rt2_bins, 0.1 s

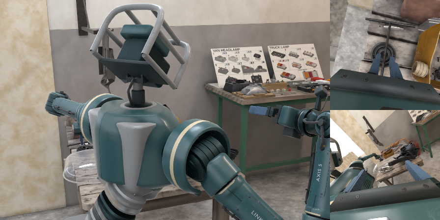R 295 -250 412, 25 96 -13, 88 -28 -38, 110. L 275 811 60, 17 41 -89, 92 -40 -1, 25. Base. Camera -555 -800 694, 63 74 -26, 76 -65 -2

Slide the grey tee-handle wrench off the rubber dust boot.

0 128 128 128 128 128 128 0 128 128 125 128 128 128 198 128 128 128
